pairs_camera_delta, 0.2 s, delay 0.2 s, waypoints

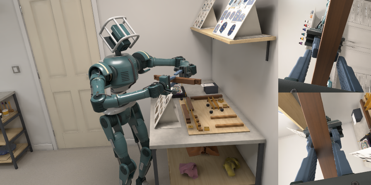R 212 -74 1343, 63 -32 71, 11 94 33, 29. L 233 -88 1369, -63 33 -70, 12 93 34, 46. Base. Camera 770, -11 -94 -33

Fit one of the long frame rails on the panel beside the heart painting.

R: position x=+0 y=-1 z=+0 rotation rx=+0.3 ry=+0.6 rz=+0.5 grip=-10 | L: position x=+11 y=-5 z=+12 rotation rx=-0.1 ry=+0.2 rz=+0.0 | base forward=+0 left=+0 turn_left=+0.0
